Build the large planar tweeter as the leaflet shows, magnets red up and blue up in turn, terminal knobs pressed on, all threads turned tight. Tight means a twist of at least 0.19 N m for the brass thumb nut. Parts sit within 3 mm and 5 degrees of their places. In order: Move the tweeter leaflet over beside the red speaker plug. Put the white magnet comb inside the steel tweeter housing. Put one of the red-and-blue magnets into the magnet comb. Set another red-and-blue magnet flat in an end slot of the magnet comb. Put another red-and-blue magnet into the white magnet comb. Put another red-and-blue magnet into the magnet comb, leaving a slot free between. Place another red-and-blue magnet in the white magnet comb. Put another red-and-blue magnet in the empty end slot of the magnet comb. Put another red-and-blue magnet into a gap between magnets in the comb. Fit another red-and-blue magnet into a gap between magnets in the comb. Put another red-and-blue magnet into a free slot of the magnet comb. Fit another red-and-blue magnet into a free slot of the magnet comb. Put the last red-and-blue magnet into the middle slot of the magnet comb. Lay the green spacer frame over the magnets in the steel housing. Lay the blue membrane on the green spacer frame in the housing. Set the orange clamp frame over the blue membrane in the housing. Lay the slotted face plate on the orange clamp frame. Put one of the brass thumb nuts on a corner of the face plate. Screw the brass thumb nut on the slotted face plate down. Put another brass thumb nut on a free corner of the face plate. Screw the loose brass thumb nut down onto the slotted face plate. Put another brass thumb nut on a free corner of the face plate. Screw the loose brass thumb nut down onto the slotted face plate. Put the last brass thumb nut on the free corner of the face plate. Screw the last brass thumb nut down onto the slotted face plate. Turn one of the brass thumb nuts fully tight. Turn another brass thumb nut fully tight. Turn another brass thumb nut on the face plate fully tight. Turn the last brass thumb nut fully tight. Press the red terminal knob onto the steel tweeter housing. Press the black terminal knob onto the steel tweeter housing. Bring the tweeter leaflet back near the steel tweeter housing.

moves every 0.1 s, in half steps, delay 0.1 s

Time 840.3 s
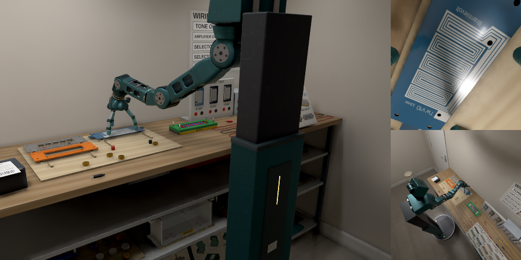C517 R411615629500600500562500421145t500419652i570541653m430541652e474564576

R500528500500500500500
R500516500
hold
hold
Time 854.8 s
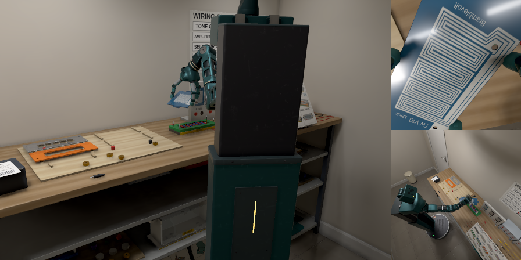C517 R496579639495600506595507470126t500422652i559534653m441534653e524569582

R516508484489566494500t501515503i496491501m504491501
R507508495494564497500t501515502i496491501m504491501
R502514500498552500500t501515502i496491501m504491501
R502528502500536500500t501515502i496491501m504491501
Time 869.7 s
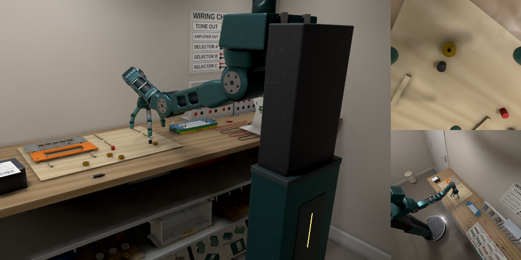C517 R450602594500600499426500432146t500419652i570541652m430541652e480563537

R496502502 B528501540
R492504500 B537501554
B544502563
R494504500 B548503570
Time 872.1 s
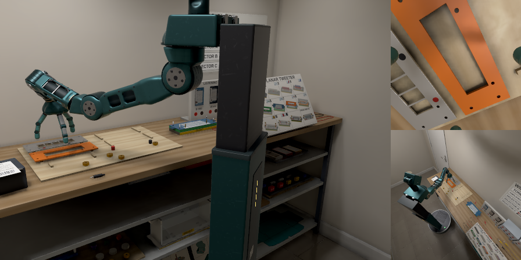C517 R365603567501600499463500407146t500419652i570541652m430541652e417563529

R508526514
R504518505
hold
R499500498
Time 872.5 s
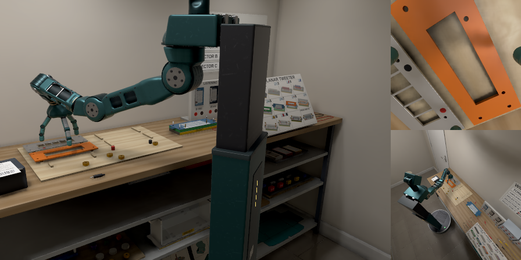C517 R366607569501600499463500407146t500419652i570541652m430541652e418565530

hold
R500504500
R497520499
R497536497501500502500
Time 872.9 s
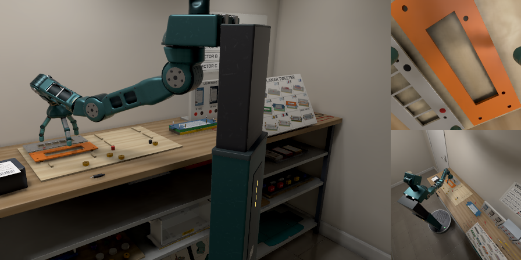C517 R365609569501600499463500407146t500419652i570541652m430541652e418565529

R497542497
R497540499
R497536499
R500530500
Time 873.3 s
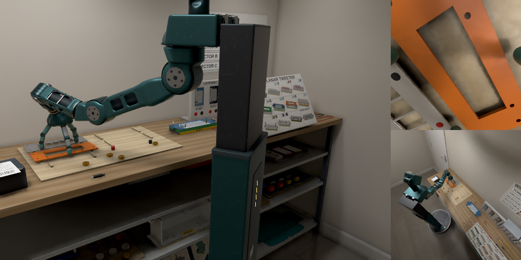C517 R365617569500600500463500407146t500419652i570541652m430541652e419568529

R500516500
hold
R500500500
Rt500504500i498499500m503498500
Rt500510500i493496500m508496500
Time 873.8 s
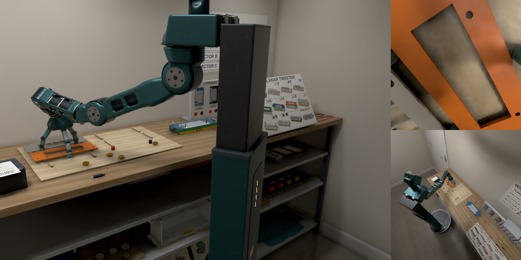C517 R365620569500600500463500407144t500420652i570540653m430540652e420568529

Rt500512500i490494500m511494500
Rt500510500i490494500m510494500
Rt500497501i497498501m501499501
Rt500499502i493496503m505497502
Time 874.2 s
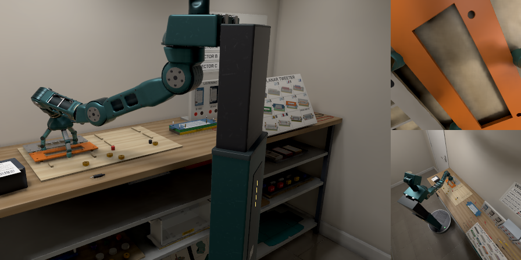C517 R365620569500600500463500407131t500428652i567539651m437536652e420568528

Rt500504502i487493504m510494503
Rt500507501i485492503m512493502
Rt500507501
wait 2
R502482499
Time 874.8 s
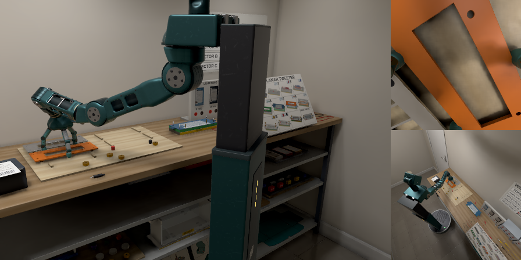C517 R365619569500600500463500407130t500428653i566538652m439535653e420569528

R502460499
R498440501
R500432500
R500440500
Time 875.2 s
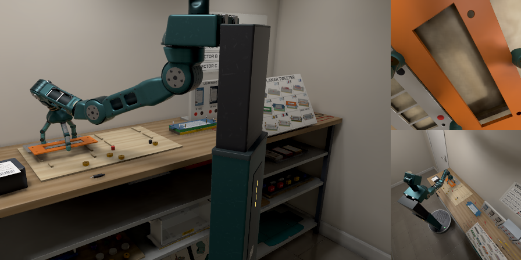C517 R365608569500600500463500407129t500428654i566538652m440535653e418566529

R500458500
R500478500
hold
hold
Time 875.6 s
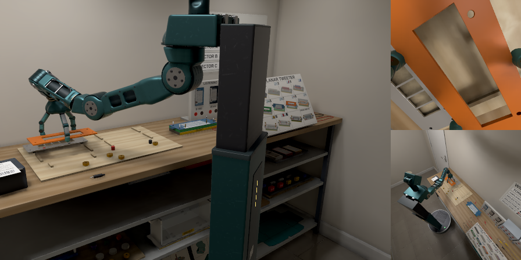C517 R365603569500600500463500407129t500428654i566538652m440535653e417563529

hold
B500500499
B500500493
B500500482
B500500468
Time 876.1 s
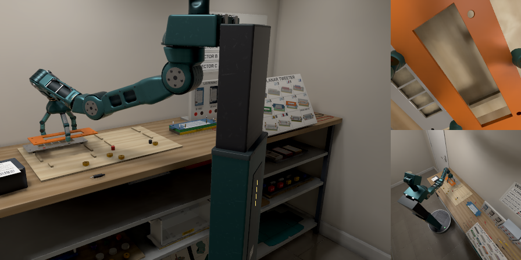C517 R366603570500600500462500408129t500428654i566538652m440535653e418563530

R503500503 B500500456
R504500505 B500500446
B500500438
R501498502 B501500431
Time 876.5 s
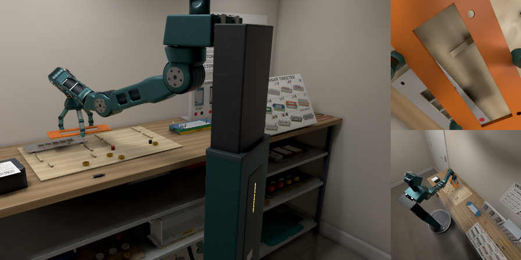C517 R381603594500600500447500415128t500428654i566538652m440535653e426564545

B501500427
B501500424
B501500425
B501500428
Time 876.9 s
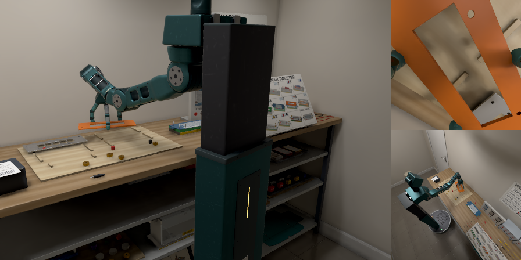C517 R407603620500600500429500429128t500428654i566538652m440535653e440563563

B501500433
B501500441
B501500450
B501500460
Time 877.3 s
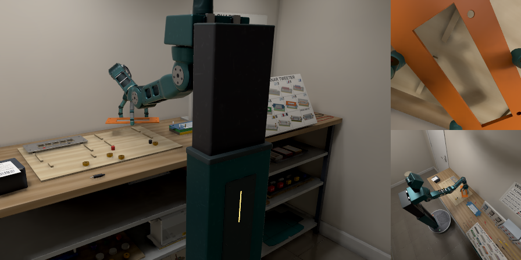C517 R433603637500600500418500443128t500428654i566538652m440535653e454563575

B501500472
R498500499 B500500485
R495500497 B499500500
B497500518
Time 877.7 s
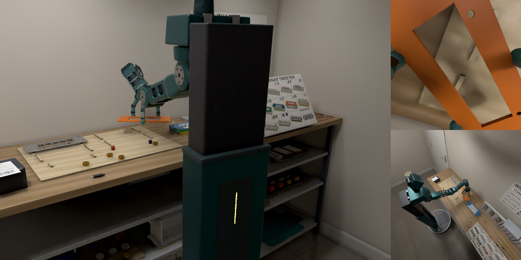C517 R440603641500600500415500448128t500428654i566538652m440535653e459563577

B494500536
R498496496 B491500551
R498496496 B488500563
B486499569
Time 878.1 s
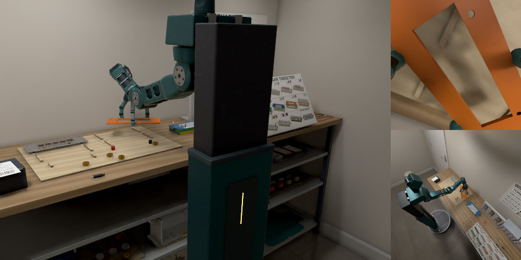C517 R426603630500600500421500439128t500428654i566538652m440535653e453563571

R500498497 B486499570
B488499565
B490500554
R500502503 B492500537
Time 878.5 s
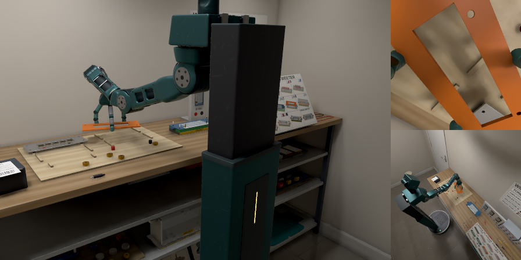C517 R402602604500600500435500424128t500428654i566538652m440535653e440563550

R501502504 B496500519
R504498505 B499500501
R504498505498500501500 B502500482
B504500465
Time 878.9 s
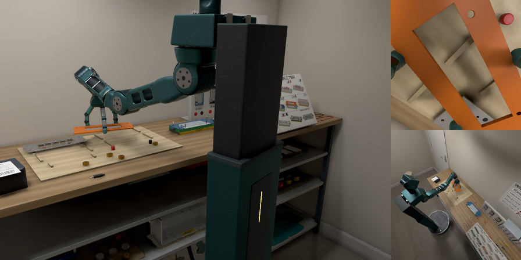C517 R401602601500600500436500423128t500428654i566538652m440535653e439563548

R502502503 B507500451
R503500503 B509500440
R503500503 B510499431
B510499426
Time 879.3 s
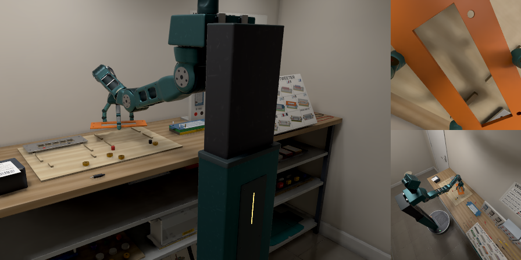C517 R420603622500600500425499434128t500428654i566538652m440535653e449563563

B511499425
R503498500 B511499428
B510499432
B509500441
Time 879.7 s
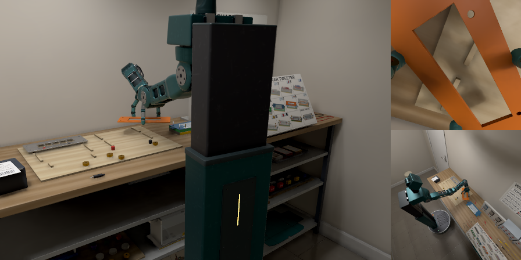C517 R448603643499600499412499452128t500428654i566538652m440535653e464563579

R498498499 B508500453
R496498498 B506500466
B503500481
R497498497
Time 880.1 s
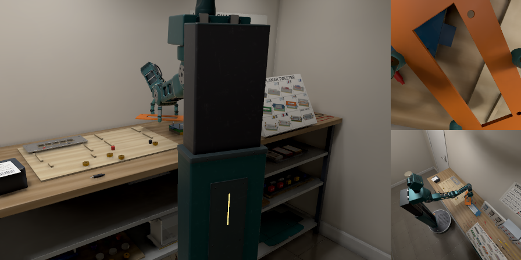C517 R464603651499600499408499462128t500428654i566538652m440535653e473563586

R497498497
hold
hold
hold
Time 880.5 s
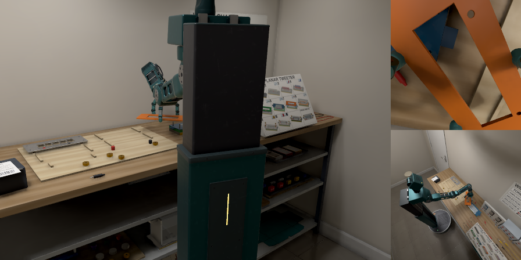C517 R464603650499600500408499462128t500428654i566538652m440535653e472563585

hold
hold
R509484504500494500500
R521472511500486500500
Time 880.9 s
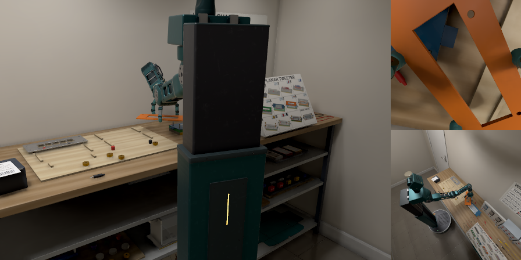C517 R464602651499600500408499460128t500428654i566538652m440535653e473563586

R550480526500470500500
R575494539500454500500
R589500545500446500500
R590498548500442500500
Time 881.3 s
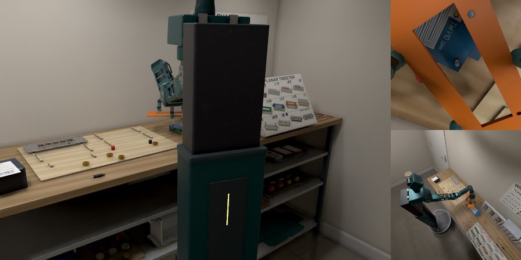C517 R478599658500600499425499434128t500428654i566538652m440535653e482565588

R587500546500444500500
R582498542502448501500
R566498533503458499500
R544500524503472499500
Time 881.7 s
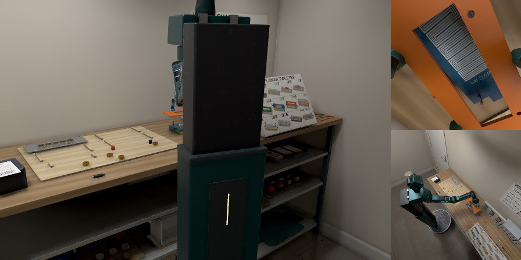C517 R496599667500600499455499410128t500428654i566538652m440535653e495565591

R521500511500486500500
hold
R500498500
hold
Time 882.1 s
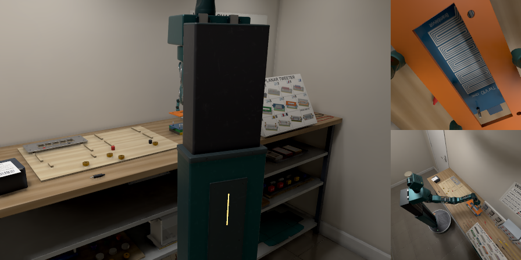C517 R498599669500600499461499408128t500428654i566538652m440535653e497564591

R500502500
R500520500502502501500
R501540498504502502500
R501544498504502502500
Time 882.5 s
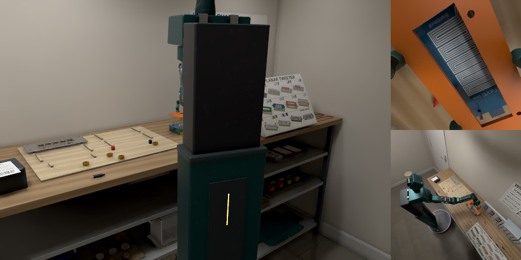C517 R499604669500600500460500408128t500428654i566538652m440535653e497567590

R500536500
R500518500
R500504500
hold
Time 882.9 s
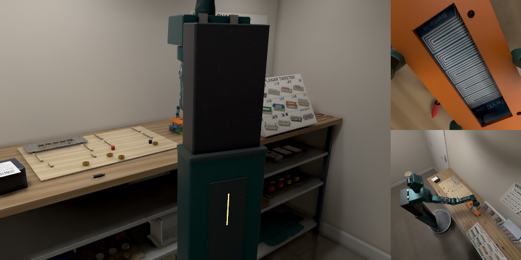C517 R499609669499600501460501408128t500428654i566538652m440535653e497569589

hold
R500502500
R500504500
R501506498499500502500
hold
R500502500
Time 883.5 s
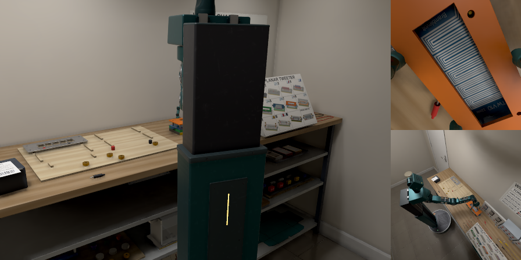C517 R499610669499600501460500408128t500428654i567538652m440535653e497570589

R500502500
R500502500
R500504500
R500506500
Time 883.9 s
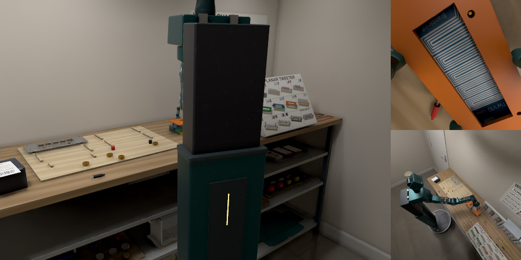C517 R499610669499600501460500408128t500429654i567538652m440535653e497570589

R500508500
R500510500
R500510500
R498510499
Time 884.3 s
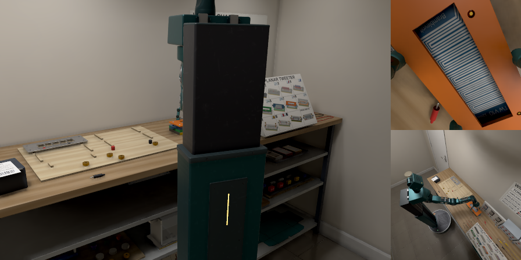C517 R499613669499600501460500408128t500429654i567538652m440535653e498570588

R498510499
R500512500
R500510500
R500512500
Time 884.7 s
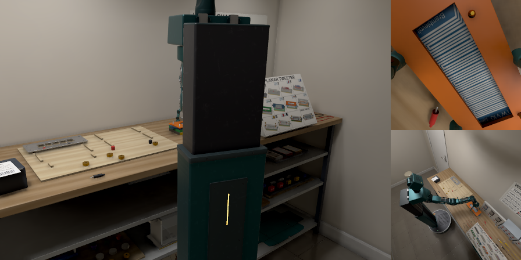C517 R499614669499600501460501408128t500429654i567539652m441534653e497571588

R500516500
R500498500
hold
hold
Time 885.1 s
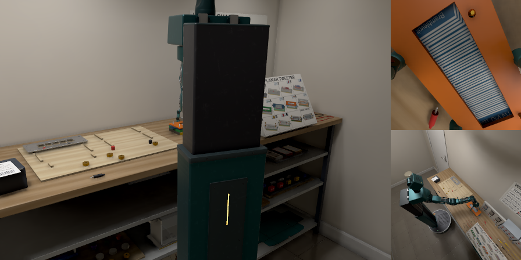C517 R499614669499600501460500408126t500430654i567539652m442534654e497571588

hold
hold
hold
R500500500
R500502500
